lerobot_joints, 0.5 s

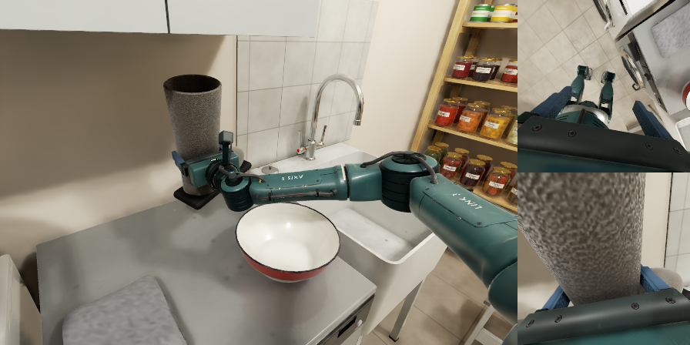R joints 40 82 -53 84 -19 -50 -75, 528 -710 1070, 67 -74 4, -74 -66 8, 95. L joints 128 8 -81 96 -50 99 -86, 286 -45 1212, 0 0 -100, 0 -100 0, 110. Torso joints 394. Camera 298 -107 1350, 10 -88 -47, -99 -14 4
{"right_j1.pos": 40.3, "right_j2.pos": 82.2, "right_j3.pos": -53.3, "right_j4.pos": 83.5, "right_j5.pos": -19.0, "right_j6.pos": -49.9, "right_j7.pos": -75.4, "right_grip.pos": 87, "left_j1.pos": 128.1, "left_j2.pos": 7.8, "left_j3.pos": -80.6, "left_j4.pos": 95.7, "left_j5.pos": -50.4, "left_j6.pos": 98.5, "left_j7.pos": -85.7, "left_grip.pos": 100, "t1.pos": 394.1}

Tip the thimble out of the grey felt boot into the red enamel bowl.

{"right_j1.pos": 33.1, "right_j2.pos": 103.1, "right_j3.pos": -61.1, "right_j4.pos": 89.3, "right_j5.pos": -41.2, "right_j6.pos": -42.9, "right_j7.pos": -61.9, "right_grip.pos": 78, "left_j1.pos": 128.1, "left_j2.pos": 7.9, "left_j3.pos": -80.6, "left_j4.pos": 95.9, "left_j5.pos": -50.5, "left_j6.pos": 98.4, "left_j7.pos": -85.6, "left_grip.pos": 100, "t1.pos": 394.3}
